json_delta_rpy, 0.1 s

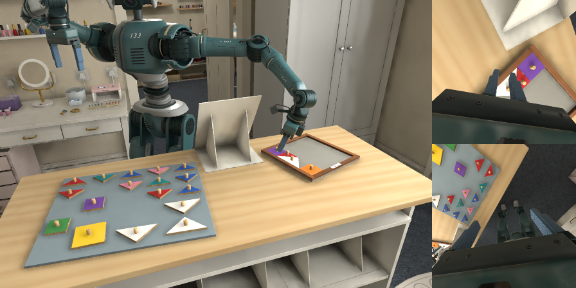R 416 18 404, 0 0 -100, 0 -100 0, 110. L 74 683 81, 4 -33 -94, -99 -11 0, 23. Base. Camera 1074 1006 613, -76 -47 -45, -51 86 -4

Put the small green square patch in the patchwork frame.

{"left": {"position": {"x": 23.6, "y": -5.6, "z": 6.1}, "rotation": {"roll": -0.4, "pitch": 0.1, "yaw": 2.4}}}
